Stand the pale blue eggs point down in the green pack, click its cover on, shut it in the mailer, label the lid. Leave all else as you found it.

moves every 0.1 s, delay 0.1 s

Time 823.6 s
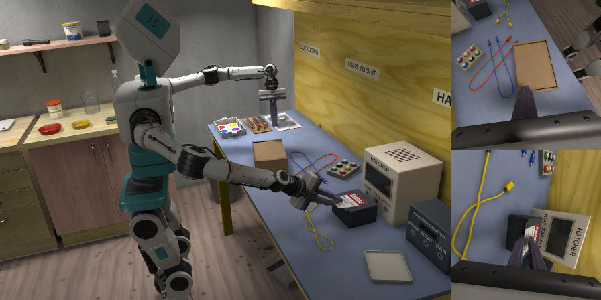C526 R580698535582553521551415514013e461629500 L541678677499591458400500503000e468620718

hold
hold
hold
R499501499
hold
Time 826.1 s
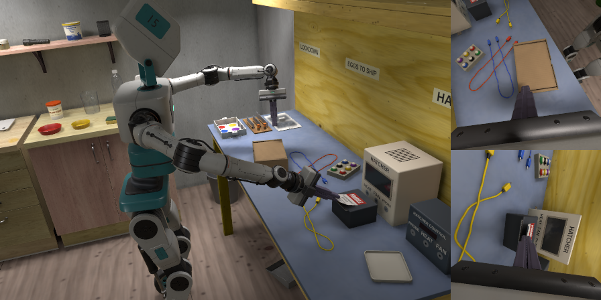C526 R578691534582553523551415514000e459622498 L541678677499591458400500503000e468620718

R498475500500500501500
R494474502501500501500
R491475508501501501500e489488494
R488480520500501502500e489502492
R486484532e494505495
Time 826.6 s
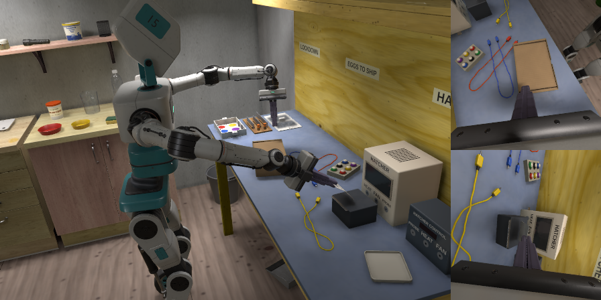C526 R575678537581554523553416513000e456612497 L541678677499591458400500503000e468620718

R485488541501501501500
R484491546502502502500
R482495548501502502500
R481496549501502502500e515497512
R480497548501503502500e518497515
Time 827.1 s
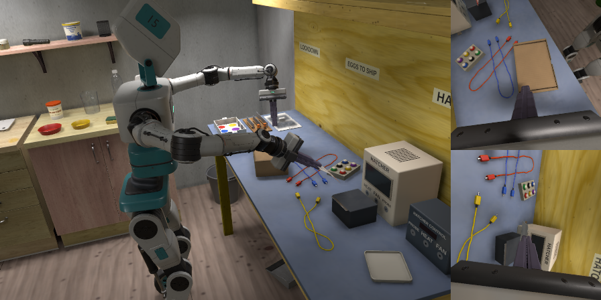C526 R566672561580557521556418510000e458614498 L541678677499591458400500503000e468620718

R480498548501503502500e521497519
R479499548501503501500e523496523
R479499548501503501500e524496526
R478500547500503501500e526497532
R478500547500503500500e526497536
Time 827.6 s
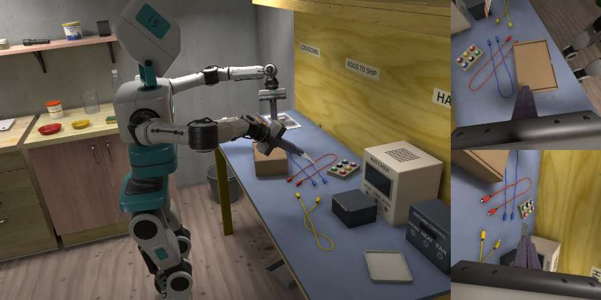C526 R555671588579558517558419505000e470612509 L541678677499591458400500503000e468620718

R478501547500503500500
R478501547499503500500
R478502547499504500500
R478501547499504499500e519498555
R477502547499504499500
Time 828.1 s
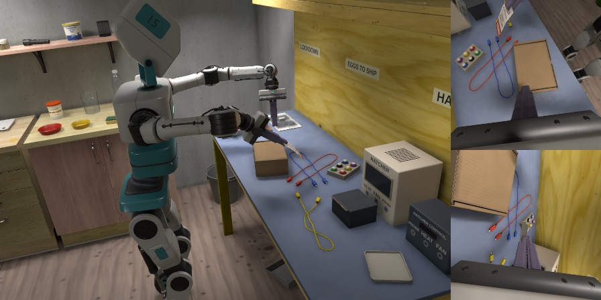C526 R544672614581558511558419502000e484612532 L541678677499591458400500503000e468620718

R478502547499504498500
R478503547499504498500
R478503547498504498500
R478504545498504497500
R480504540499503497500
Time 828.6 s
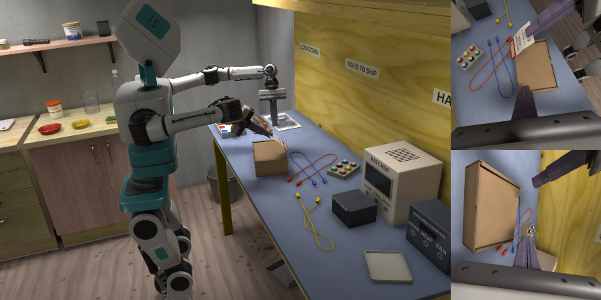C526 R532673641583555502555417500000e490614565 L541678677499591458400500503000e468620718

R486503530499502498500
R491501519499502499500
R496501509
R499501503
hold
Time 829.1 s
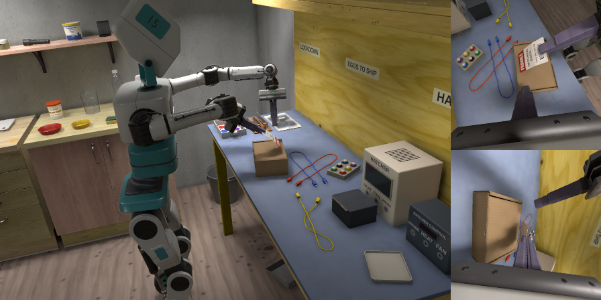C526 R527674653585553498553415499000e487617584 L541678677499591458400500503000e468620718

hold
R501505500500499500500 L500502495
R501511500 L500504488
R499517499500499500500 L500507479
R496520500500499501500 L500509473
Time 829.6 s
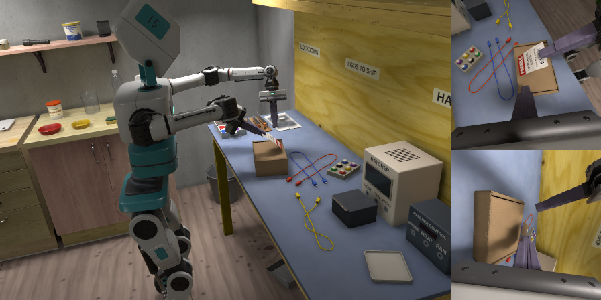C526 R527678653585553499553415499000e487619584 L541679673499591458400500503000e468620718

R493520500 L501510470
R492518500500500502500 L501510468
R492517500500500503500 L500510468
R493517500500500503500 L500511469
R495516500500499503500 L500513475
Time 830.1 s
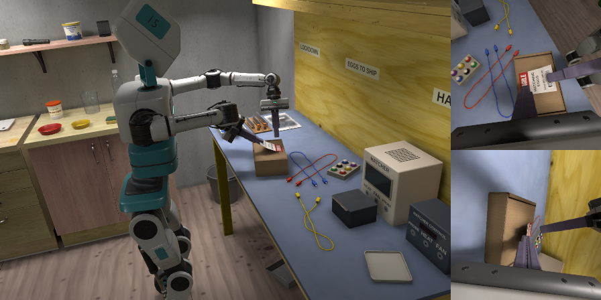C526 R523689653582557499557418499000e487625585 L541686655499591458400500503000e472624711

R497514500 L500515482
R499510500500500501500 L500516491
R499506500500500501500 L500517497
R499503500500500501500 L500515500
R500501500500500501513 L501512500
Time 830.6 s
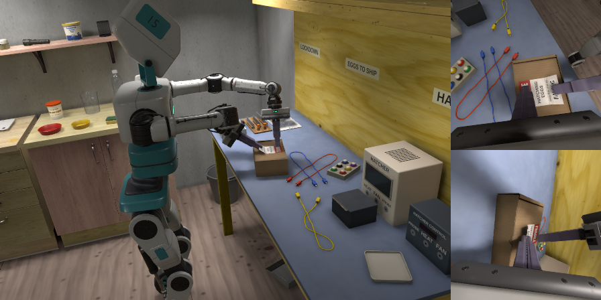C526 R522694653581559500559419500000e486627585 L541694650499591458400500503000e473627708

L500509500
L500505501
hold
hold
hold
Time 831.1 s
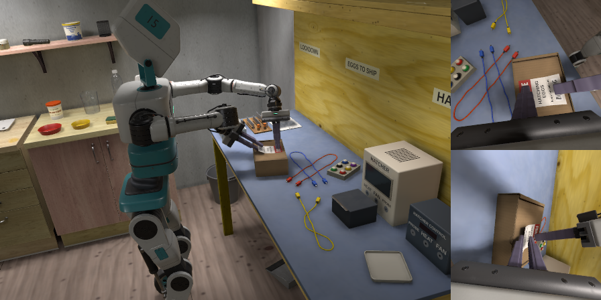C526 R522694653581559500559419500013e486627585 L541696650499591458400500503000e473629708

hold
hold
R498499500
R495496500
R491492499
